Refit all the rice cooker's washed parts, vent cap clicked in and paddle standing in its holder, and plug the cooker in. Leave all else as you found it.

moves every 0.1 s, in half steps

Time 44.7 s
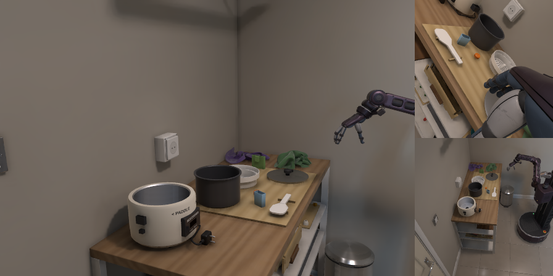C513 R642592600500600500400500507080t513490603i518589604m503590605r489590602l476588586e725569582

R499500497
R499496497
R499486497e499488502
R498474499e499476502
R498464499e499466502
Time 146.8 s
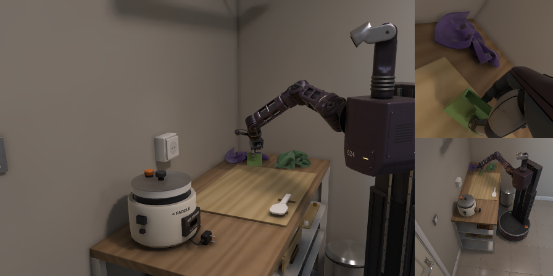C513 R553623673501600500525500597011t513522604i513555605m505537553r492534548l482534543e599543626

R476498442500462500500
R478498443500460500500i503483495r499501499l500501499
R477496445500460500500
R479496446498462499500
R479496446497462501500
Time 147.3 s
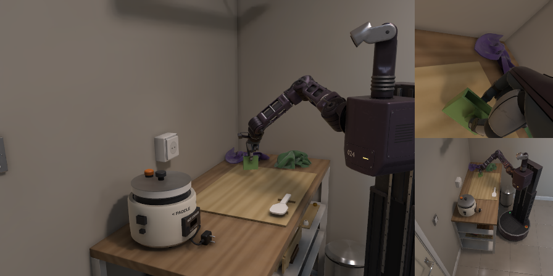C513 R547623660501600500492500600011t513522604i513555605m505538553r491535547l482535543e603538625

R480496449499462502500
R478496448500460500500
R478496448500462500500
R478498448500462500500
R480498449500460500500
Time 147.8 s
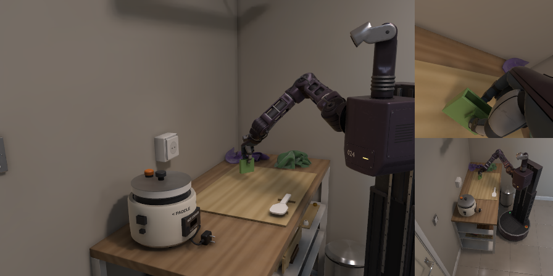C513 R541622645500600500453500588011t513522604i513555605m505538553r491535547l482535543e605536625

R479498446500460500500e506502501
R479498446498462499500
R480498449498462499500
R479498450500462500500
R480498449499462502500
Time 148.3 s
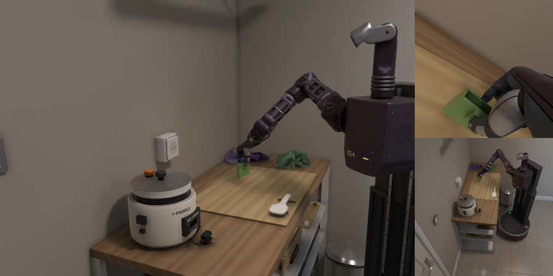C513 R536622631501600501425500566011t513522604i513555605m505538553r491535547l482535543e606535625

R478498448499460502500
R478498448500460500500
R479500446500462500500
R479500446500462500500
R479500446500460500500
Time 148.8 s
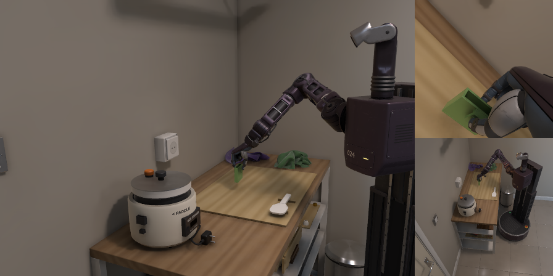C513 R530622618500600501406500534011t513522604i513555605m505538553r491535547l482535543e603536625

R479502446500462500500
R477502445500462500500
R476504442498462499500
R477504441498460499500
R477506441500462500500
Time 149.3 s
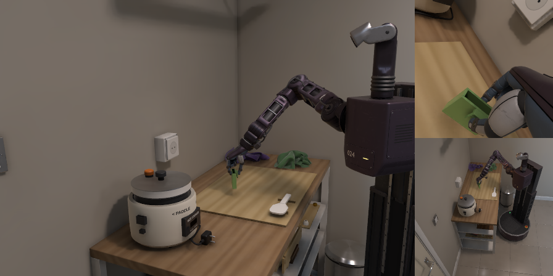C513 R524623603501600500400501498011t513522604i513555605m505538553r491535547l482535543e596537624

R475508440499462502500
R474508439499464502500t503517495i502483494r500501500
R477508445500468500500
R484508455500474500500
R489504471500482500500
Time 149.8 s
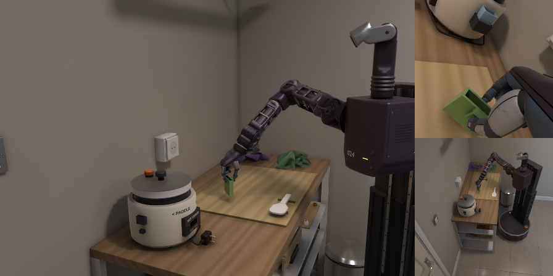C513 R518625589500600500405500470011t514522604i513555605m505538553r491536547l482535543e588542623

Re496510500
hold
hold
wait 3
R501500498
Rt500518494
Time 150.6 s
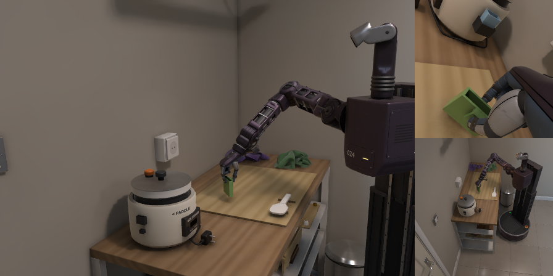C513 R518625588500600500405500468011t514522604i513555605m505538553r491536547l482535542e587543623

hold
R501500498
hold
R501502498
R501512498501498503500
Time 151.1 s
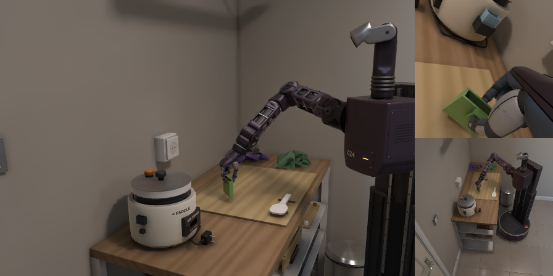C513 R518626588500600500405500468011t513523604i513555605m505538553r491536547l482535542e587544623

R502522496502494505500
R500522496
R499516497502498501500
R501516498
R501514498
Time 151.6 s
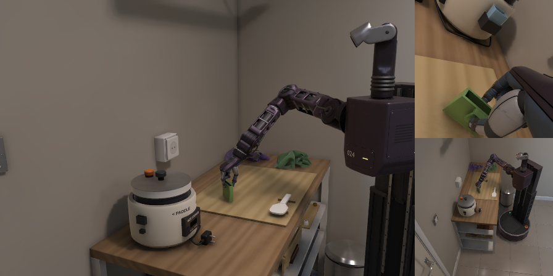C513 R517631588498600501406499465011t513523604i513555605m505538553r491536547l482535542e586547623

R502508496
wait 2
R501500498
Rt501513497i502487496
Rt500504499i501495499
Rt500499500i500501500
Rt500497500i500503500
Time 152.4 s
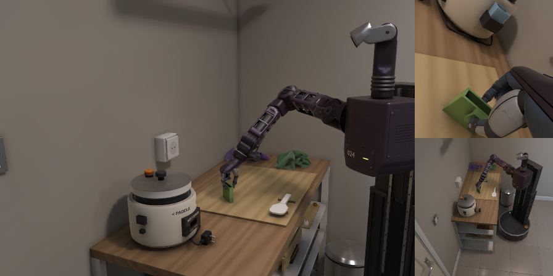C513 R517632588498600501406499465013t513521604i513556605m505538553r491536547l482535542e586548623

Rt500496500i500505500
Rt500483500i500517500m500499504r500498502l500499503
Rt500474500i500526500m500499506r500498503
Rt500475499i500525498m500499507r500499506l501498505
Rm500500505l500500503
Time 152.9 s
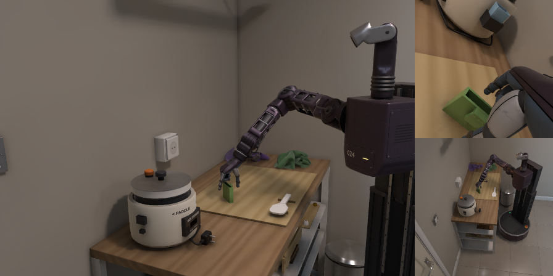C513 R517632588498600501406499465051t513496605i512584605m505536559r491534551l482534546e586548623

Rm500500503r500500504l500500502
Rl500500501
Rm500500501
Rr500500501l501500501
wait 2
R501498498l500499501
R501494498
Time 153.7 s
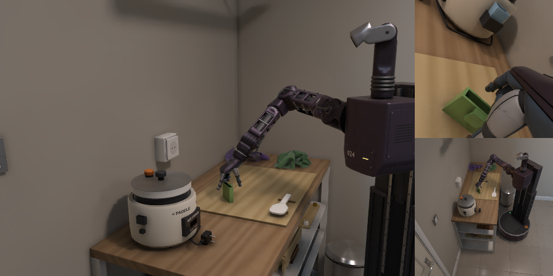C513 R517632588498600501406499465058t513490603i512585605m505536562r491534555l482533549e586548623

R501476498
R500458500
R491458514503508499500
R482466529507518499500
R471478542510528498500
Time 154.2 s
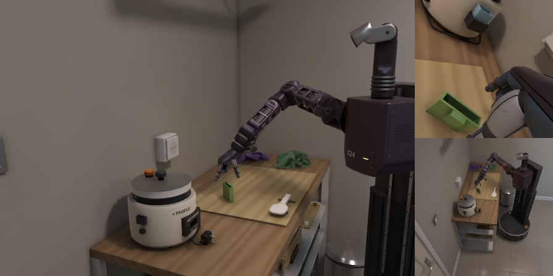C513 R515623593499600505403500474058t513490603i512585605m505536562r491534555l482533550e588543623

R466488548512532497500
R466494548514534498500
R467494546514536498500
R467494546514534498500
R469494547514532498500
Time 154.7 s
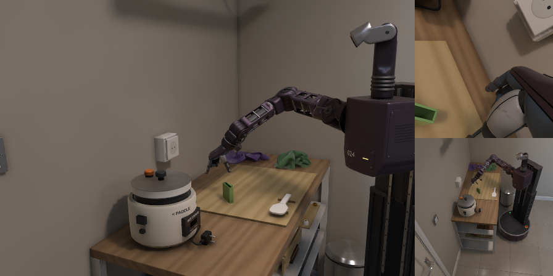C513 R506621607505599516400504506058t513490603i512585605m505536562r491534555l482533550e585549622

R475494539512526499500
R479494530508518497500
R489496515505510498500
R496500503
hold
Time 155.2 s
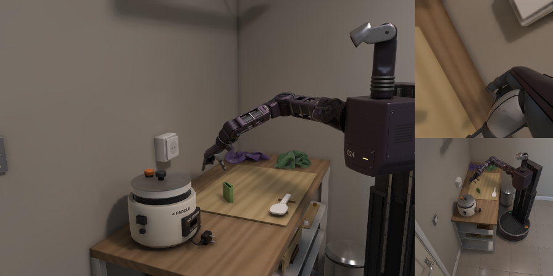C513 R502621613509597520402505518058t513490603i512585605m505536562r491534555l482533550e582554622

hold
hold
B502504497
B506510493
B511518488
B515525483
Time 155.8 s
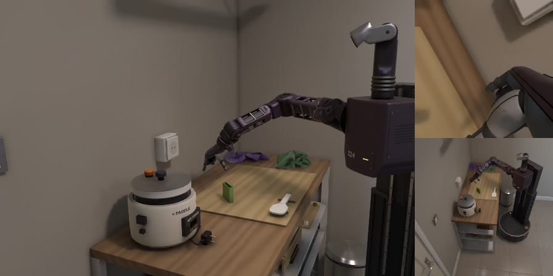C513 R503621611509598520402505520058t513490603i512585605m505536562r491534555l482533550e583554618

B519531479
B523537475
B527542471
B530548467
B532551465
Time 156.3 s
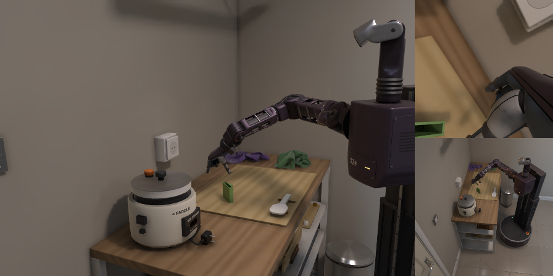C513 R507621600511598519405505529058t513490603i512585605m505536562r491534555l482533550e587554600

B534555462
B536557460
B538559459
B538559459
B538559459
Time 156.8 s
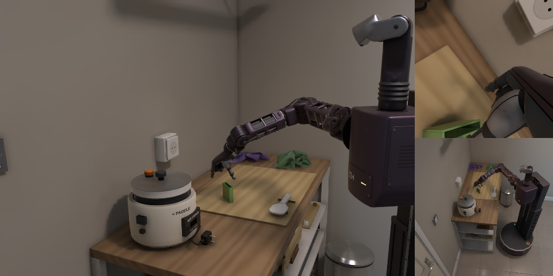C513 R511621584514597517410505543058t513490603i512585605m505536562r491534555l482533550e590554571

B537558460
B536556461
B534553463
B531550466
B528545469
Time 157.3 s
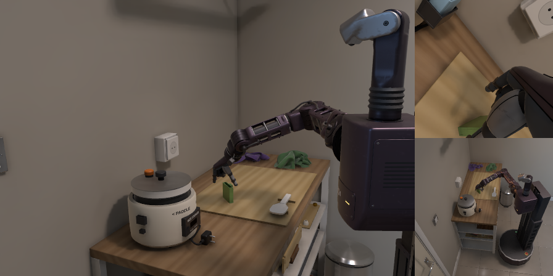C513 R512621568516597515417505556058t513490603i512585605m505536562r491534555l482533550e589555544

B525541472
R501498498 B521534476
B518528480
B514521485
B509515490
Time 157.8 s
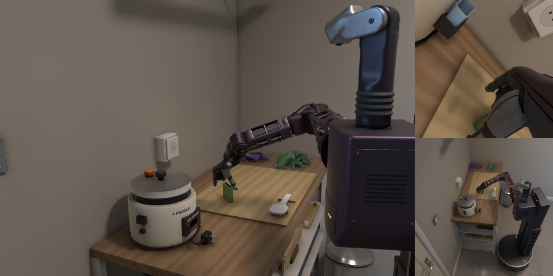C513 R512621559517597514422505562058t513490603i512585605m505536562r491534555l482533550e586554528

B504508495
hold
hold
hold
hold
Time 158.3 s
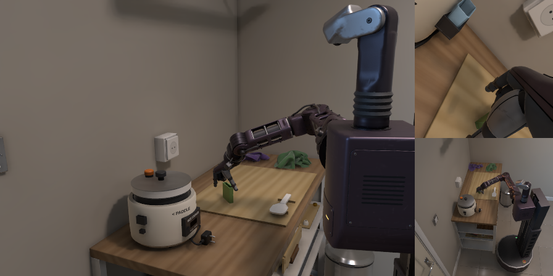C513 R512621558517598514423505563058t513490603i512585605m505536562r491534555l482533550e586554527

R499498497
R499496511503506499500
R501496527504514495500
R499496539505522494500
R500494547508526493500
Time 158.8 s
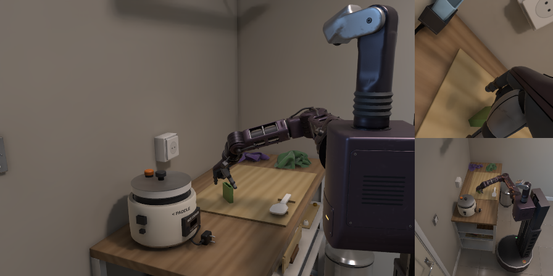C513 R512620563521597514429505571058t513490603i512585605m505536562r491534555l482533550e583558527

R499492548510528494500
R499492548510530494500
R501492549511530492500
R501494549511530492500
R499494548511528492500
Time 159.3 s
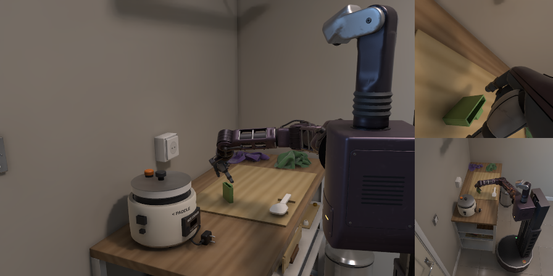C513 R513618576531594514449503586058t513490603i512585605m505536562r491534555l482533550e573569526

R500494547508526493500e443522491
R500494538507522494500e451504492
R500494529506516496500e461500493
R501496516505508498500e479496497
R500498504e492498498
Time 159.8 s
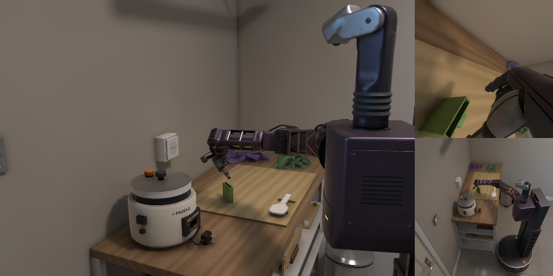C513 R513617587539591513468501595058t513490603i512585605m505536562r491534555l482533550e562571524

hold
hold
hold
hold
R502496496
R504496497
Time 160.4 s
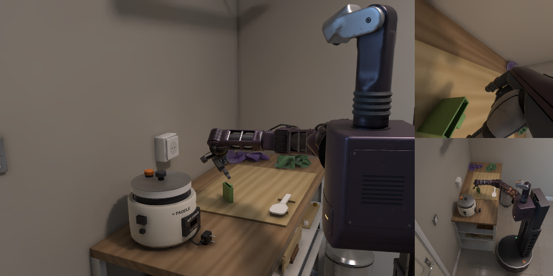C513 R513617587539591513468500595058t513490603i512585605m505536562r491534555l482533550e562571524

hold
hold
hold
R504520500500498500500
R508540502
R510548502500498500500e496510500
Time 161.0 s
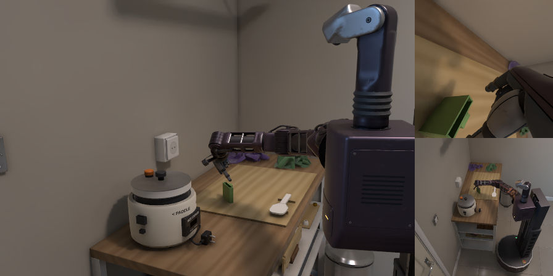C513 R514621587539591513467500594058t513490603i512585605m505536562r491534555l482533550e563572524

R508546502
R508540502
R509536500
R507522499
R503508499
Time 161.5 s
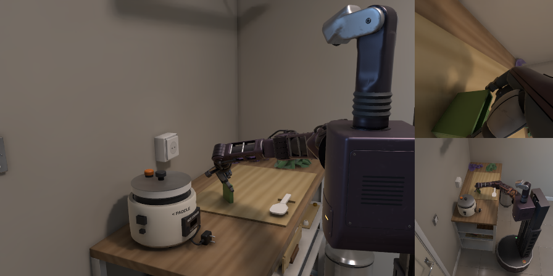C513 R516632588538591514466500594058t513490603i512585605m505536562r491534555l482533550e562575523

hold
hold
Rt500504501i500495500
Ri500495500
Rt500506501i500498500
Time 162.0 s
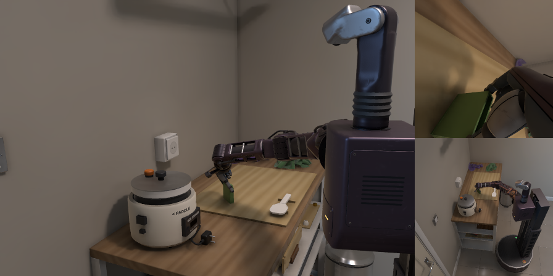C513 R516632588538591514466500594054t513491604i512580606m505536562r491534555l482533550e562575523

Rt500510502i500499500
Rt500517503i500492501m500500498r500500497l501500498
Rt500522503i501485502m500500497
hold
Rm500500497r500500498l501500498
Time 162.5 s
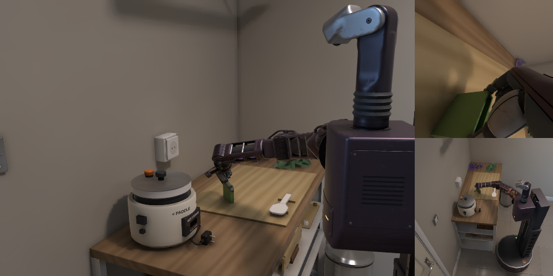C513 R516632588538591514466500594051t512494604i513579607m505536559r492534553l482533548e562575523

R499496497r500500498
R499478497t502520502m500500497r500500498l500500498
R497456496500498500500
R489440490500494500500i500487501m500500497r500500498l500500498
R479432488500490500500t500512500i500492500r500500498
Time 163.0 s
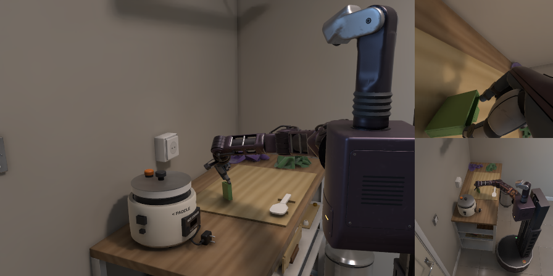C513 R514622587538591515463500593025t514513606i513563608m505536555r492534550l482533545e564572524

R466422482498486499500t500514498i501488497m500501498r500501498l500501498
R457414478498480499500t499489498i500494498m500500508r500500506l500500506e491466505
R461424479500480500500t499492499i501483497e491464505
R479458488t499504499i500490499l500500505e495478502
Rt500505499i501490498
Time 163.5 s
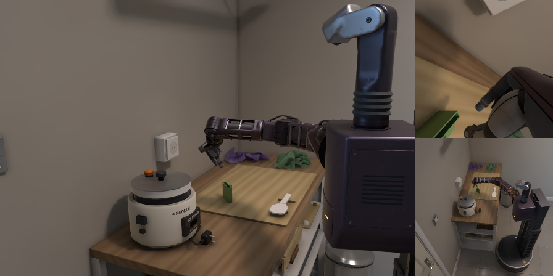C513 R505606584536591519452500588013t512515605i514545606m505536562r492534555l482533550e563564525

Rt500508500
Rt500507500
Rt500506500
R502500496i498510502
R504508500500504500500t500490500i498528501
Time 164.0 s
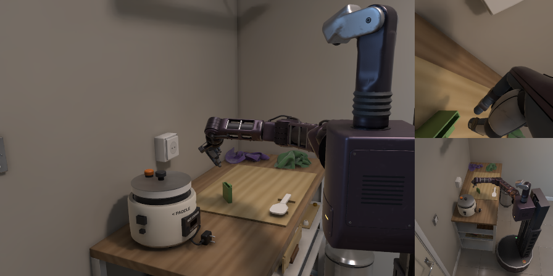C513 R506607584536591519452501588005t513522605i514543606m505536562r492534555l482533550e563564525

R508516502500508500500t500477500i498539501
R510518502500508500500t500470498i499539497
R510518502500508500500t500478498i500525497
R510518502502510501500
R510520502502510501500
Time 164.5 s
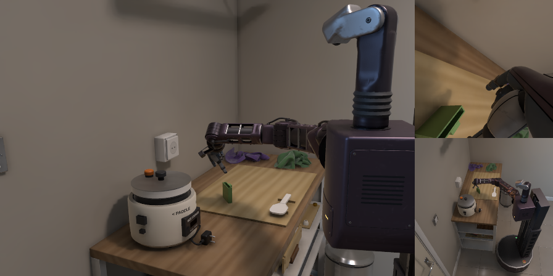C513 R508612585537591516460500592059t513491603i513588604m505536562r492534555l482533550e562566525

R508520502500508500500
R510518502500508500500
R510518502500510500500
R510518502500510500500
R510518502500508500500
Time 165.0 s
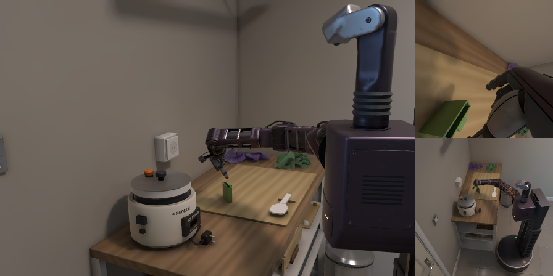C513 R511617587538591513467500594060t512490603i513589604m505536562r492534555l482533550e560568524

R510518502500508500500
R510518502500510500500
R508518502503508499500
R504510500
R503502499500502500500
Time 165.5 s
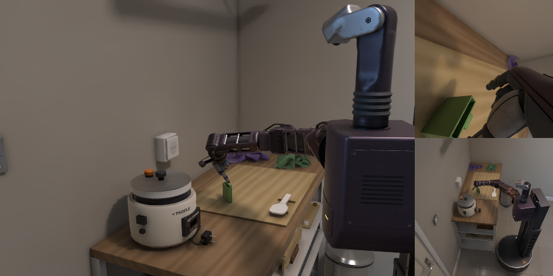C513 R513622588539591511474500596060t512490603i513589604m505536562r492534555l482533550e558570523

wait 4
R502498496
hold
hold
hold
R501500498
R504514497
R507530499
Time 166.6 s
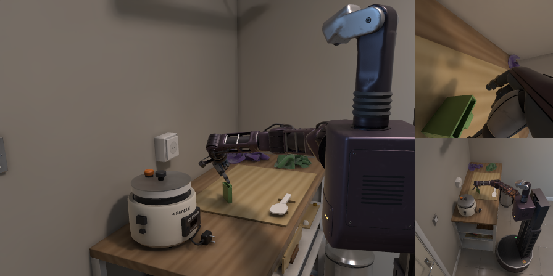C513 R513623588539591510474500597060t512490603i513589604m505536562r492534555l482533550e558570523

R509534500
R509532500
R507530499
R505528498
R505516498
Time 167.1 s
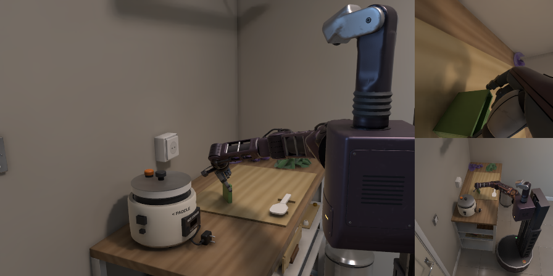C513 R515632588540591510474500597060t512490603i513589604m505536562r492534555l482533550e558574522

hold
hold
hold
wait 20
Rt500509501i500491501
hold
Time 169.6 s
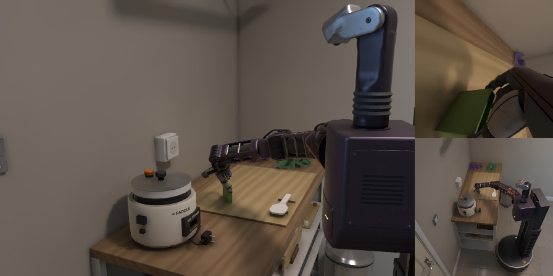C513 R515633588539591510474500597052t513495604i513583605m505536562r492534555l482533550e558574522

Rt500508501i500493501
Ri500497500
Rt500507501i500492501l500500499
Rt500514501i500485501m500500498r500500498l500500498
Rt501521501i501479501m500500497l501500498
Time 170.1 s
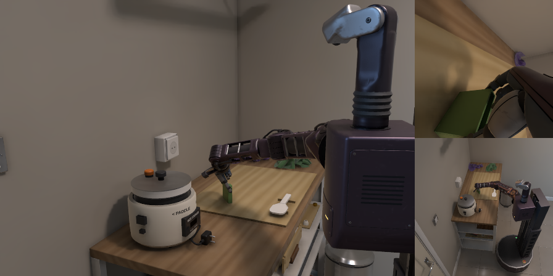C513 R515633588539591510474500597046t512499604i512579605m505536561r492534554l482533549e558574522

Rr500500497l501500498
Rt501521500i501480500m500500497l501500498
Rr500500498
Rm500500497r500500498l500500498
hold
Rm500500497r500500498l500500498
hold
Rm500500498r500500498l500501498
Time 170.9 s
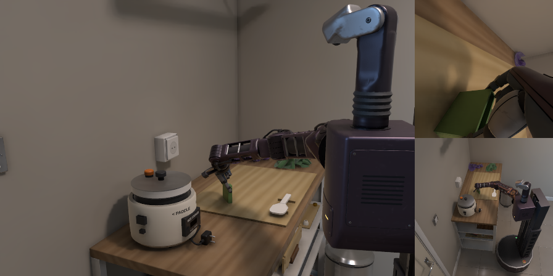C513 R515633588539591511474500597045t513499605i512578605m505537555r492533550l482533545e558574522

R499490497
R499470497
R495452496500498500500t500520500m500501499r500501499l500501499
R491442491500494500500
R480434486500488500500
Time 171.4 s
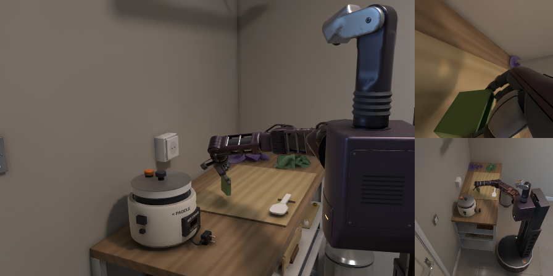C513 R513622587539591512471500596046t512499605i512578605m505537553r492534548l482535543e560570524

R466422482499482502500
R457414480499478502500r499501499
R452408475500474500500e494462504
R452406475500470500500e494454504
R454408476499470502500e492452503
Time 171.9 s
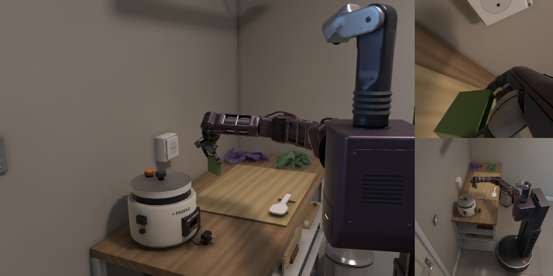C513 R501599582535592520449500586046t512499605i512578605m505537553r491535547l482535543e560561525

R454408476499470502500
R452406475500470500500
R454408476500472500500
R456412477499476502500e472446489
R459420479499478502500e475426488
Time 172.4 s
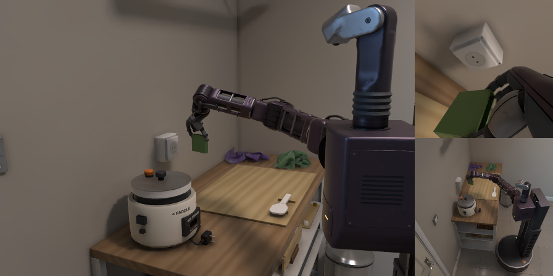C513 R488575577528592527429501571046t512499605i512578605m505537553r491535547l482535543e554550524

R470434484500484500500e483442485
R481456489500490500500e485468489
R492482494
hold
hold
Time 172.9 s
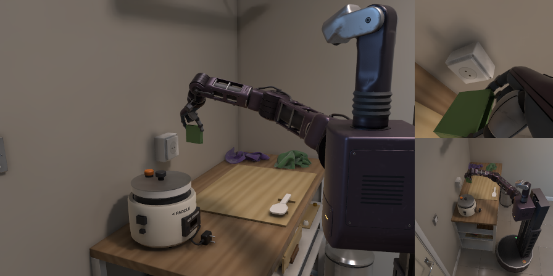C513 R484568575526592529425501566046t512499605i512578605m505537553r491535547l482535543e551541521

hold
B500503502
B500512507
B500525515
B500538524
